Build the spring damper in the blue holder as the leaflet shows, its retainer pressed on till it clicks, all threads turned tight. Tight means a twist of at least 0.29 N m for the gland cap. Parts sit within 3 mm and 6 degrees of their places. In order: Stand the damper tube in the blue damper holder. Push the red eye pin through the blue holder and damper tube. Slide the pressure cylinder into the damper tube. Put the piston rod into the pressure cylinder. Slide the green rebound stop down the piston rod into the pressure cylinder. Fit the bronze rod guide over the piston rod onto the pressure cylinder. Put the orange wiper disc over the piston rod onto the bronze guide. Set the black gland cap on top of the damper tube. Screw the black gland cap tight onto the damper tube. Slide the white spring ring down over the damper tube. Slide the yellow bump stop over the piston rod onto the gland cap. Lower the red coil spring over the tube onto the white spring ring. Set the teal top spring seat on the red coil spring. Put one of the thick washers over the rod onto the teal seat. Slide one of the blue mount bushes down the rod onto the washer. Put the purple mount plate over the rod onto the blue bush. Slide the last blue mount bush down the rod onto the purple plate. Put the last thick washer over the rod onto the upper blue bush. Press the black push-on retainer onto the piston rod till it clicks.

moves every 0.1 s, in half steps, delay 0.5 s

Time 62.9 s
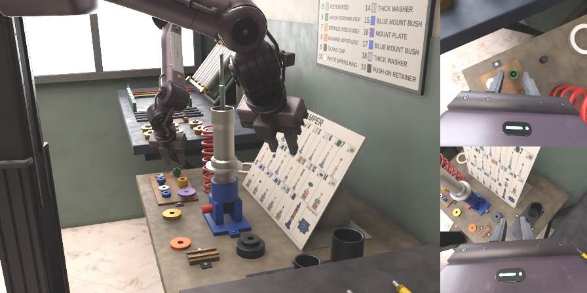C518 R525571458529581551586500450029e435485413 L457634605513586549597500474041e456512618

L498500502500500500472
hold
hold
hold
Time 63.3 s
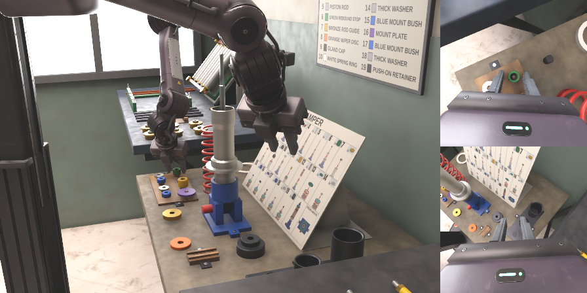C518 R525571458530581551586500450029e435485413 L458638606513587548597500474041e454515618

hold
hold
hold
hold
L498476500
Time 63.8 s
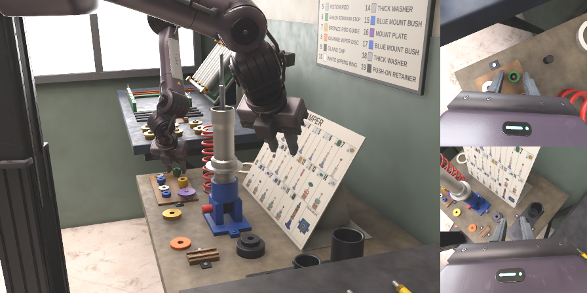C518 R525571458529581551586500450029e435485413 L458638606513586549597500474029e454515618

L498452500500502500500
L502434494500510500500
L508422484500522500500
L517414468500528500500e526464513
L523410453500532500500e528468497
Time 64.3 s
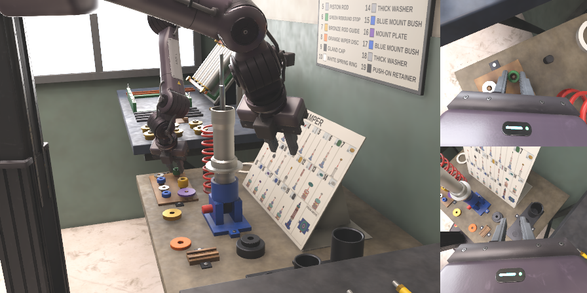C518 R525571458529581551586500450029e435485413 L457637606513586549597500474025e454514619

L527410447502534500500e526474489
L527410445502532498500e530474481
L527410443500532498500e549458461
L527410445500534500500e576420432
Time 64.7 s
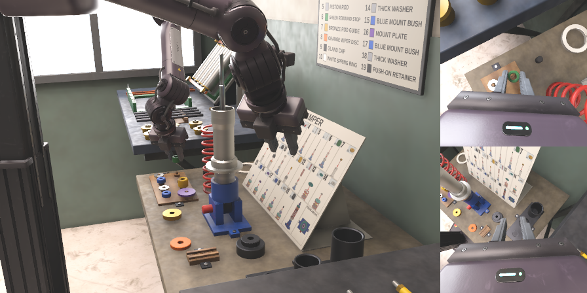C518 R525571458529581551586500450029e435485413 L459621603518587546593500463025e458506625

L527410447502534500500e578400416
L529408447502532500500e560394421
L527408447502532500500e544390427
L525410449502532500500e532382431
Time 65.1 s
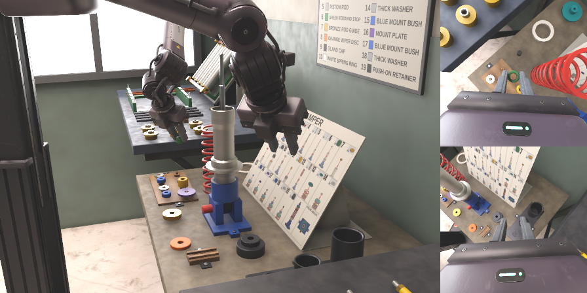C518 R525571458529581551586500450029e435485413 L465601590529587540581499441025e465499620

L523410451500532500500e515374438
L523410447500532500500e499366446
L525410447500532500500e487378468
L525410447500534500500e480404502
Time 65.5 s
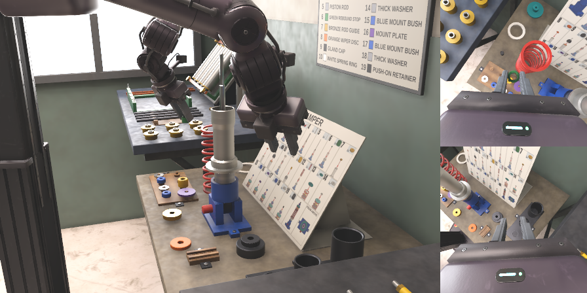C518 R525571458529581551586500450029e435485413 L472581578539587531563499423025e479476603

L525412447500534500500e479422526
L525412449500532500500e477436533
L527412447500532500500e475440537
L527414443498534500500e471446535
